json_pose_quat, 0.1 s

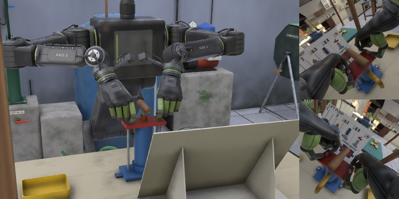R 529 -166 180, 1 20 -98, 99 12 4, 12, tips 18 27 105, 18 64 108, 6 44 63, -10 42 56, -22 42 51. L 533 -67 182, -2 -19 -98, -93 37 -6, 9, tips 18 -29 106, 18 -65 107, 7 -43 73, -10 -40 64, -21 -38 57. Base. Camera 1591 -519 612, -89 35 -30, 36 93 1
{"right": {"position": [0.529, -0.166, 0.180], "rotation": [0.060, -0.657, -0.747, -0.079], "gripper": 0.012, "thumb": [0.018, 0.027, 0.105], "index": [0.018, 0.064, 0.108], "middle": [0.006, 0.044, 0.063], "ring": [-0.010, 0.042, 0.056], "little": [-0.022, 0.042, 0.051]}, "left": {"position": [0.533, -0.067, 0.182], "rotation": [0.061, 0.554, -0.827, 0.075], "gripper": 0.009, "thumb": [0.018, -0.029, 0.106], "index": [0.018, -0.065, 0.107], "middle": [0.007, -0.043, 0.073], "ring": [-0.010, -0.040, 0.064], "little": [-0.021, -0.038, 0.057]}, "base": [0.000, 0.000, 0.000]}

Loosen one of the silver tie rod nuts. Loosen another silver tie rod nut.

{"right": {"position": [0.529, -0.167, 0.181], "rotation": [0.077, -0.810, -0.578, -0.063], "gripper": 0.010, "thumb": [0.018, 0.029, 0.106], "middle": [0.006, 0.044, 0.070], "ring": [-0.010, 0.040, 0.062], "little": [-0.021, 0.040, 0.056]}, "left": {"position": [0.533, -0.068, 0.183], "rotation": [0.052, 0.430, -0.897, 0.089], "index": [0.018, -0.064, 0.107], "middle": [0.007, -0.044, 0.073], "ring": [-0.010, -0.040, 0.066], "little": [-0.021, -0.039, 0.058]}}
